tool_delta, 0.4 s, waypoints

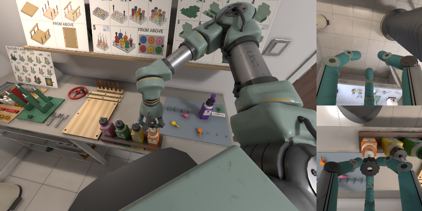R -25 459 281, 0 100 0, -77 0 64, 33, tips 0 -23 146, 21 12 146, -22 14 146. L -488 109 -38, 0 100 0, 88 0 47, 40, tips 0 28 146, 24 -14 146, -24 -14 146. Head -25 50. Camera 693, 0 77 64, 100 0 0

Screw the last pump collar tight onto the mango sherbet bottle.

R500499511500500500485t500521490i472484483m529485483 L500500500500500500501t500500500i500500500m500500500
